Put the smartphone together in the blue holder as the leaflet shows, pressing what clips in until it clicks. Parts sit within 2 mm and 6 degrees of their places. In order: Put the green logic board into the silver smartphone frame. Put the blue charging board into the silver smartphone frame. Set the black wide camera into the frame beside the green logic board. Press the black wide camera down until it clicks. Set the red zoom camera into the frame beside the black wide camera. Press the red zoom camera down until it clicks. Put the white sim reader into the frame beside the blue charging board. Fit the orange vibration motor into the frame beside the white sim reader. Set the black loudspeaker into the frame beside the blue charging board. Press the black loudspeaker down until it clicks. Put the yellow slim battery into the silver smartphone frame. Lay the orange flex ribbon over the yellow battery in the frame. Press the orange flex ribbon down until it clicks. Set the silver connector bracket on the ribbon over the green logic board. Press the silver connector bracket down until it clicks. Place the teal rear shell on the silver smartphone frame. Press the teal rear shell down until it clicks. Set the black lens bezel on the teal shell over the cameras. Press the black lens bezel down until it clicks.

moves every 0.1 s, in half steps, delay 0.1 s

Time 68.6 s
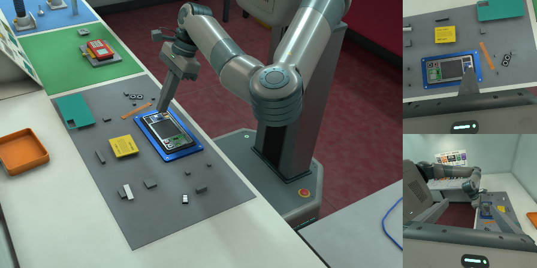C540 R464606546563537432423527443128e438649641 L482683492468593482451500587000e546626431

L520502501e510498494
L520504501e510498494
L512506502
L505506502
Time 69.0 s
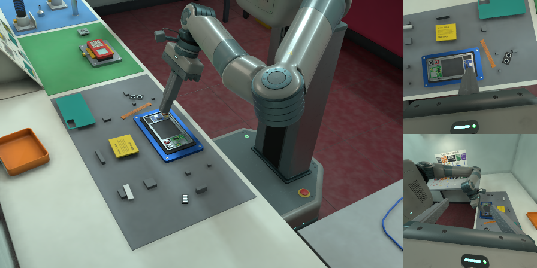C540 R464606546563537432423527443128e438649641 L485684492468593482451500587000e547626430

L503506501
L500504500
hold
L499500498
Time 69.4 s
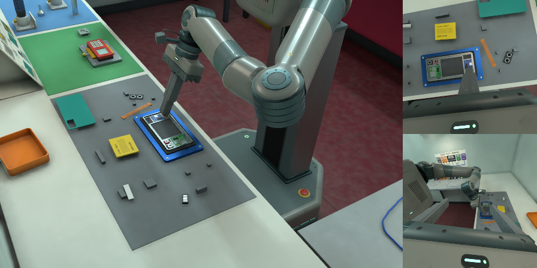C540 R464606546563537432423527443128e438649641 L484685492468593482451500587000e547626430

hold
L497498499
hold
L498494501
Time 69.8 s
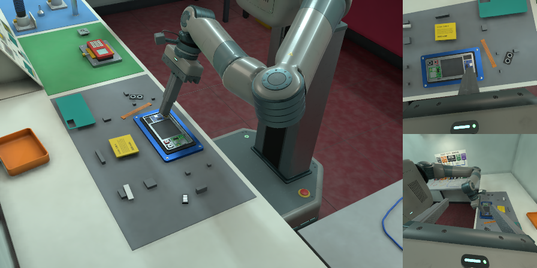C540 R464606546563537432423527443128e438649641 L484685491468593482451500587000e547626430

L500490500
hold
hold
hold
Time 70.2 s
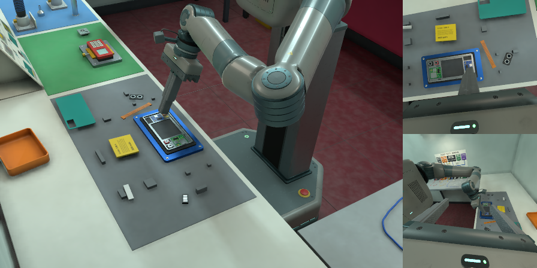C540 R464606546563537432423527443128e438649641 L484684491468593482451500587000e547626430

hold
L499498498
L497498497
L495502498
L497506499
L500508500
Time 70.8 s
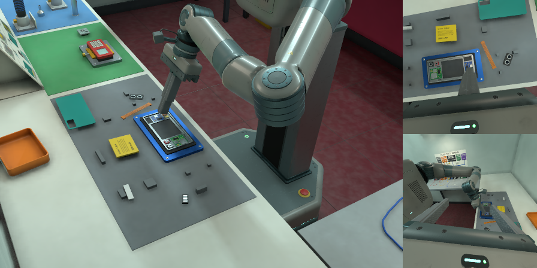C540 R464606546563537432423527443128e438649641 L483684491468593482451500587000e547626430

L502508499
hold
hold
hold
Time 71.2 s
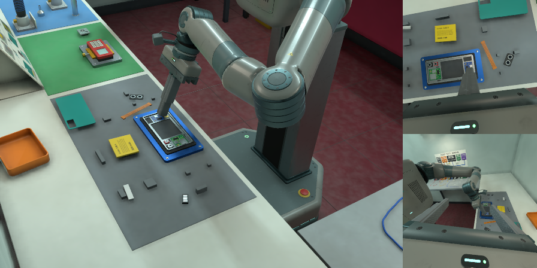C540 R464606546563537432423527443128e438649641 L483685491468593482451500587000e547627430

L503492501
L503486501
L501484502
L501488502500500500527
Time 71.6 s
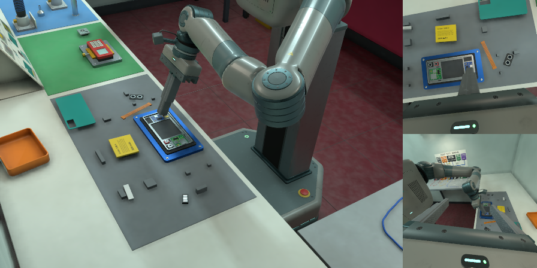C540 R464606546563537432423527443128e438649641 L483684491468593482451500587000e547626430

L500494504
L500496506
L500498506
hold
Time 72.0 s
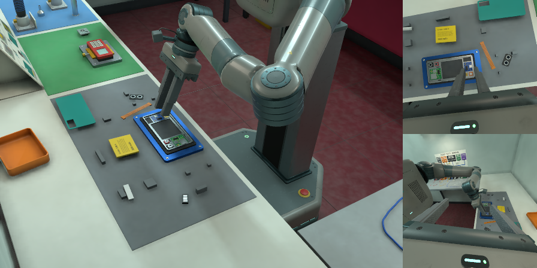C540 R464606546563537432423527443128e438649641 L483684492468593482451500587027e546626430

hold
hold
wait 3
L507486484500504500507
L510476461500508500500
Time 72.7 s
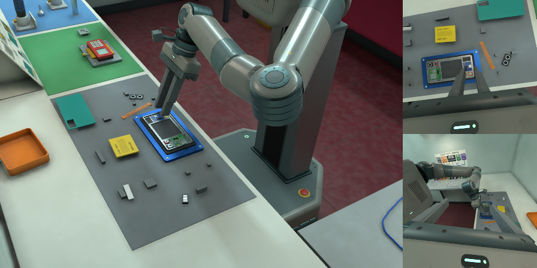C540 R464606546563537432423527443128e438649641 L483683491468593482451500587034e546626430

L516468429500514500500
L522470400500518500500e616450445
L527478379500522500500e638450446
L527484370502524499500e647450453
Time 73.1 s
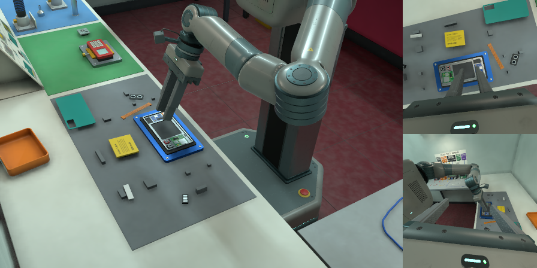C540 R464606546563537432423527443128e438649641 L486679477467593485460500591034e562618422

L528488368502524499500e644458466
L528490368500524500500e637462475
L528494368500524500500e625466484
L528496368500524500500
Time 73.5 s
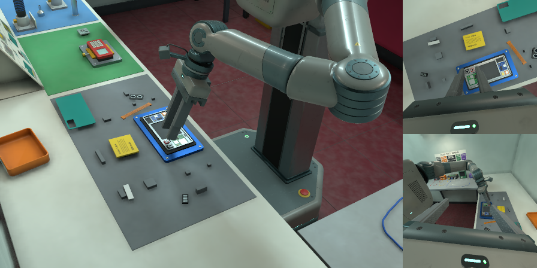C540 R465606546563537432423527443128e438649641 L490678456466593490473500596034e585612417

L530500367500524500500
L530504367500524500500
L531508369500524500500
L528514372500524500500
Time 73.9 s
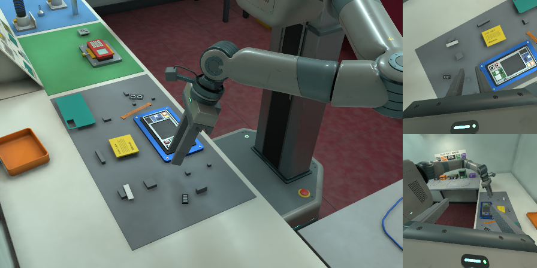C540 R465606546563537432423527443128e438649641 L495679434465594496486499599034e601608417

L525520391497520499500
L520526416497516499500
L512524450
L505518476
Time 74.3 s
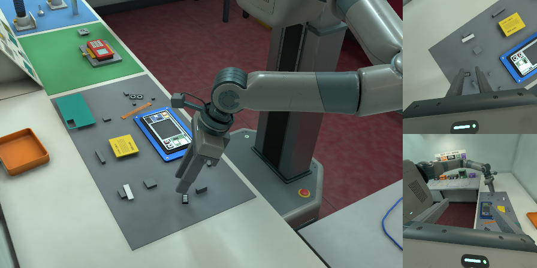C540 R465606546563537432423527443128e438649641 L498683418465594499496499600034e606608418

hold
hold
L501500502
hold
hold
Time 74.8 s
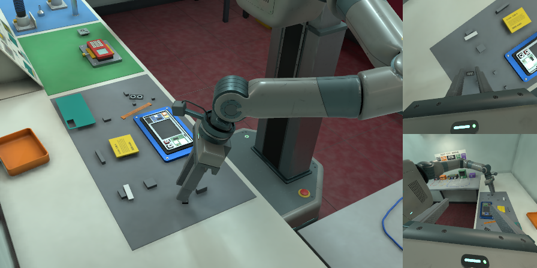C540 R465606546563537432423527443128e438649641 L498684417465594499496500600034e606609418

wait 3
L500496504
hold
hold
L501498502
hold
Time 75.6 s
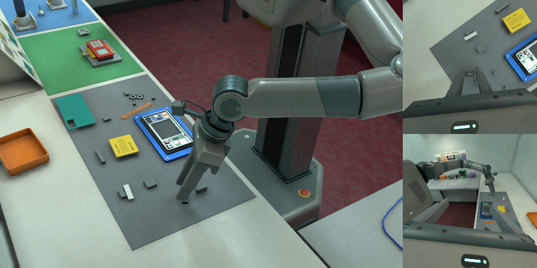C540 R465606546563537432423527443128e438649641 L498684417465594499496500600034e606609418

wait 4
L503512501500502500500
L502526499500504500500
L502528499
L500520500e491502499
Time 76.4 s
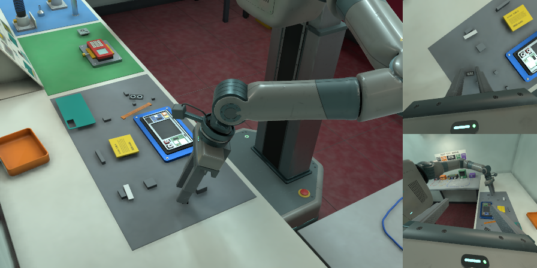C540 R465606546563537432423527443128e438649641 L498687417465594499498500600034e606610418

hold
hold
hold
L501498502500500500489
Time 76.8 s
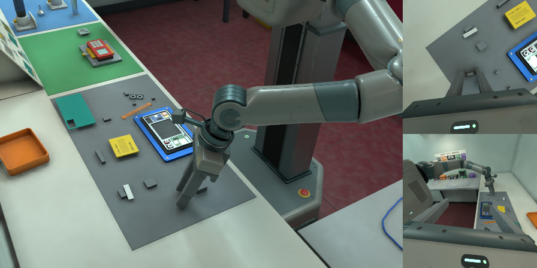C540 R465606546563537432423527443128e438649641 L498689417465594499498500600034e605609418

hold
hold
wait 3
L501476502
L500456506500498500500
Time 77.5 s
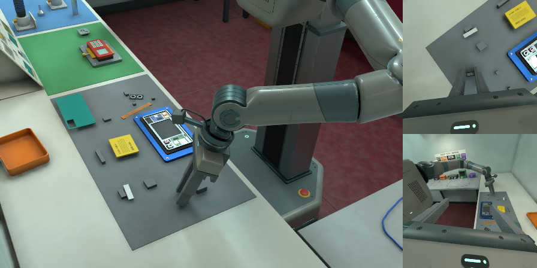C540 R465606546563537432423527443128e438649641 L498689417465594500498500600025e605609418

L490444530500494500500
L479448560500488500500
L465458594500482500500
L456470615500476500500
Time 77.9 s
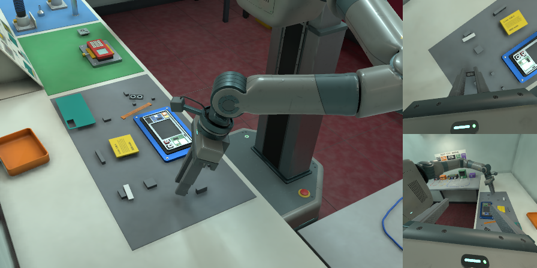C540 R465606546563537432423527443128e438649641 L496681422465594498494500600025e603608418

L451480630500474500500e414514496
L451486634500472500500e396512499
L450492637500472500500
L449494635500472500500
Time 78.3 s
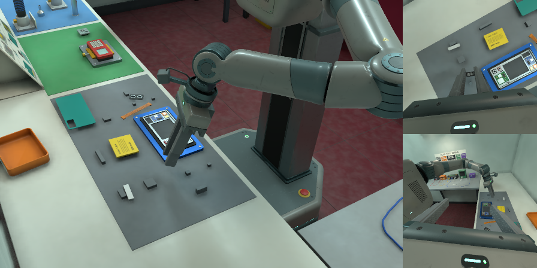C540 R465606546563537432423527443128e438649641 L488678443466594493479500598025e588610417

L449498635500472500500
L451502634501472502500
L452508636501472502500e349534542
L454512631500472500500e350534550
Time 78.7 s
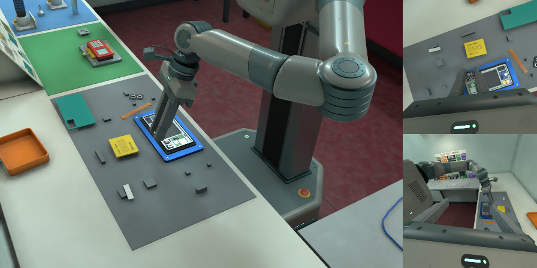C540 R464606546563537432423527443128e438649641 L480678464468594488464500593025e565615421

L460520613500476500500e367534554
L470524590500480500500
L482524557
L492518529
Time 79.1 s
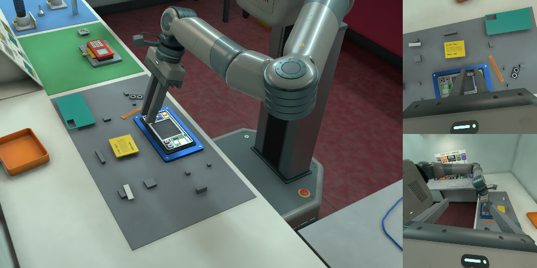C540 R464606546563537432423527443128e438649641 L473682482470594483452500588025e547620429

hold
hold
hold
hold
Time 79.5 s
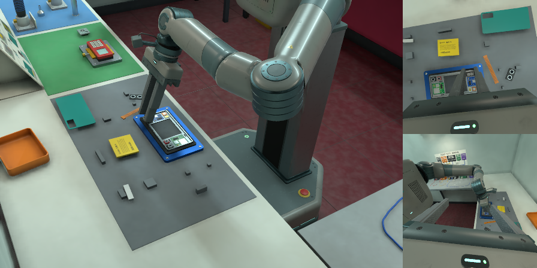C540 R464606546563537432423527443128e438649641 L472684484470594483451500587025e546622430

hold
hold
L502498499
L504498498
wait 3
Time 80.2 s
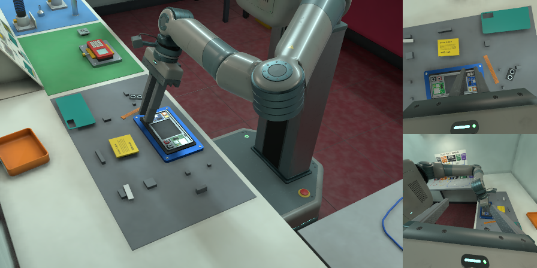C540 R464606546563537432423527443128e438649641 L473684484470594483451500587025e546622429

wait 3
L501500502
L501502502
L501504502
L500504500
L502504499
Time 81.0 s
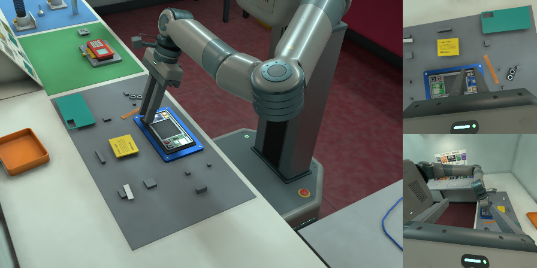C540 R464606546563537432423527443128e438649641 L472684484470594483451500587025e546622430

L503502501498500501506
L503500501
hold
hold
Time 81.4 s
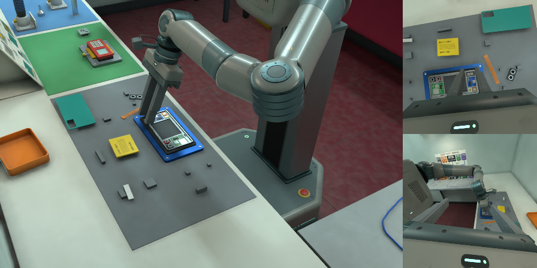C540 R464606546563537432423527443128e438649641 L472685484470594483451500587031e546622430

L502498499500500500469
hold
L500498500
L500498500
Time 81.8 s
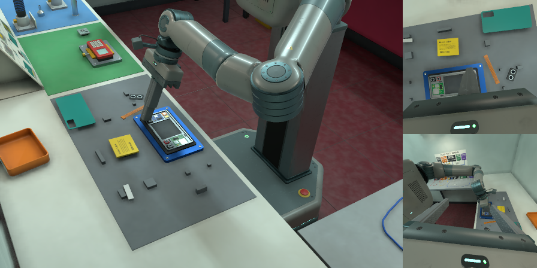C540 R464606546563537432423527443128e438649641 L472685484470594483451500587000e546622430

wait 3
L503504501
L503512501
L503518501
L503522501
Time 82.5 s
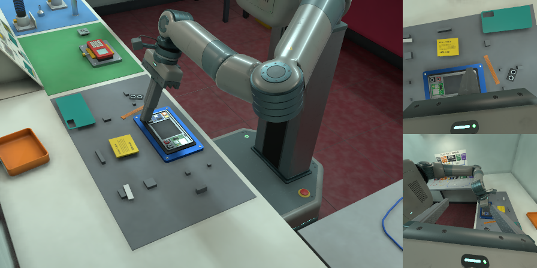C540 R465606546563537432423527443128e438648641 L472685484469594482451500587000e546623430

L502522499
L502522499
hold
hold
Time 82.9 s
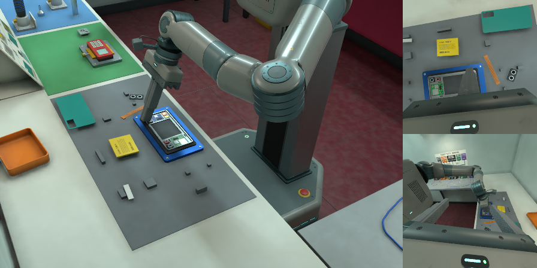C540 R465606546563537432423527443128e438649641 L472685484469593482451500587000e546623430

L502502499
L501484497
L492472480502502499500
L479462459501504502540
L467466434501506502540e523464482
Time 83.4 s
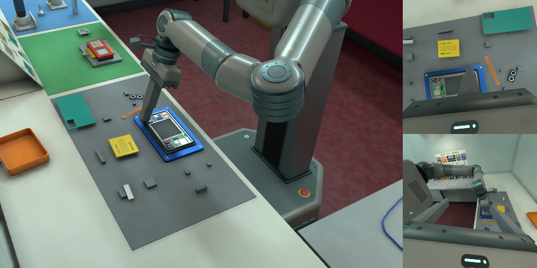C540 R464606546563537432423527443128e438649641 L471683481469594483452500587010e547621429

L457478416501508502540
L449492402498508501540
L449502402498510501531
L457510416
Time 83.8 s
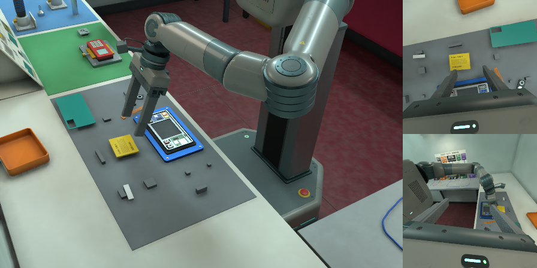C540 R464606546563537432423527443128e438649641 L463681467469594484456500590081e551617426

L468516437501506502500
L482516462
L492514481
L498508494
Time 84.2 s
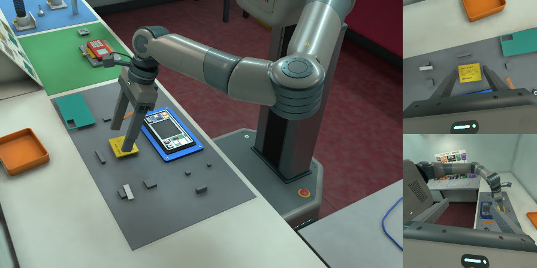C540 R464606546563537432423527443128e438649641 L459683459468594486458499591081e554618425

L500504500498500501500
hold
hold
hold
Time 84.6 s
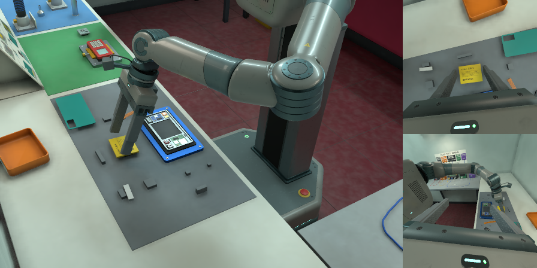C540 R464606546563537432423527443128e438649641 L458684458468593485458500591081e553618425

L503506501
L503512501
L503514501
L500512500
hold
